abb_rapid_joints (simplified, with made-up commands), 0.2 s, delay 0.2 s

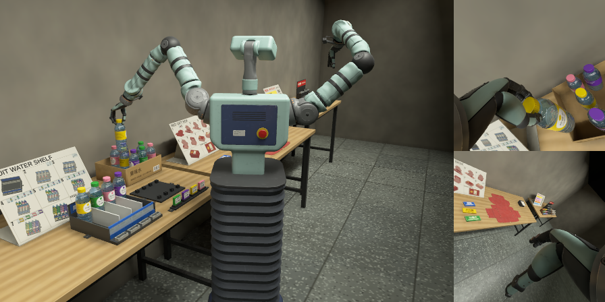R joints 7 130 23 86 152 -94 42, 382 -409 612, 0 0 -100, 100 0 0, 81, tips 13 -10 103, 18 89 104, 3 90 105. L joints 147 54 129 109 2 4 -157, 238 665 332, 0 0 -100, -10 -100 0, 21, tips 12 -21 105, 18 -56 105, 4 -54 105. Torso joints 375. Base. Camera -1565 -8 759, 95 6 -30, 7 -100 0
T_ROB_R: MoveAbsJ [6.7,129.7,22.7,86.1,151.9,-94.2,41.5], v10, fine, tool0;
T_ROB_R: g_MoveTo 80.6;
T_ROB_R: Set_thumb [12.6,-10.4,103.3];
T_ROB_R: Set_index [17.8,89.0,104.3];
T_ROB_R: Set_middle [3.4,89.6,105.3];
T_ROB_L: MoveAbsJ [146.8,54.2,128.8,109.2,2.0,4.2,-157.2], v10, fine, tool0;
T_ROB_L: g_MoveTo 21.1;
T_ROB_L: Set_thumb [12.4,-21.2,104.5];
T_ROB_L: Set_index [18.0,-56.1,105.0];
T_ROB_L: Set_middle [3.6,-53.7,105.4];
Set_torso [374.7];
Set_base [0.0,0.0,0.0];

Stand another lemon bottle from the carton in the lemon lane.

T_ROB_R: MoveAbsJ [6.7,129.6,22.6,86.2,151.8,-94.1,41.5], v10, fine, tool0;
T_ROB_R: Set_thumb [12.6,-10.3,103.3];
T_ROB_L: MoveAbsJ [159.6,57.1,114.4,119.7,-6.4,-4.1,-155.0], v300, fine, tool0;
T_ROB_L: g_MoveTo 6.4;
T_ROB_L: Set_thumb [12.4,-27.2,103.5];
T_ROB_L: Set_index [17.7,-52.9,104.3];
T_ROB_L: Set_middle [3.8,-50.5,104.4];
Set_base [0.0,0.1,0.0];
